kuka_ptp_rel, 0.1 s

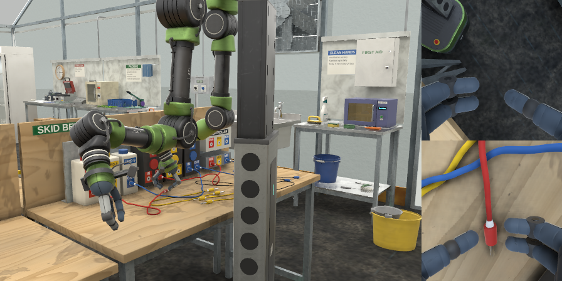R joints 9 -6 81 -9 -106 -16, 365 -274 21, 15 2 -99, 98 13 15, 28, tips 0 -23 129, 12 22 131, -12 22 131. L joints 75 -1 104 -35 -80 -146, 98 621 204, -24 -11 -97, -42 91 0, 27, tips 0 23 130, 12 -22 131, -12 -21 131. Torso joints 830. Base. Camera -368 1404 546, 29 -95 -16, -96 -29 0

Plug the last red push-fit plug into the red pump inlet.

R: PTP_REL {A1 0.05, A2 0.06, A3 -0.25, A4 -0.02, A5 0.19, A6 -0.03}
R: GRIP(27.3)
L: GRIP(27.3)
